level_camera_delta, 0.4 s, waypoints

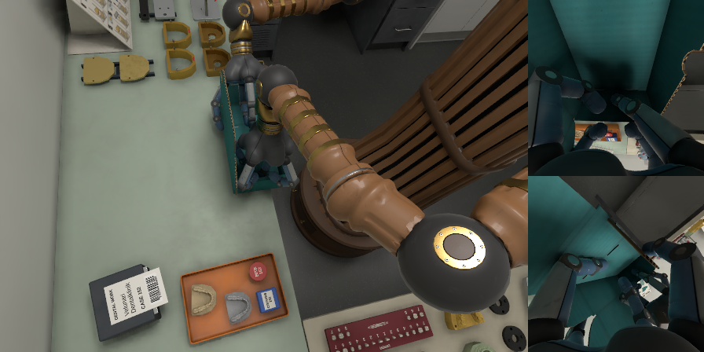R 49 741 494, 18 60 -78, 13 -80 -58, 34, tips 0 -33 178, 74 0 179, 0 20 179, -84 4 179. L 81 739 314, -1 95 -30, 59 24 77, 15, tips 0 0 179, 34 0 132, 0 -34 132, -34 0 132. Base. Camera 1624, 11 91 40, 99 -12 0

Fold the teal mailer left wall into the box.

R499506501496500500514t500486504i496500501m500500500r510502500 L500515499500500499501t500501500i501499500m500500500r500500500 B500500500
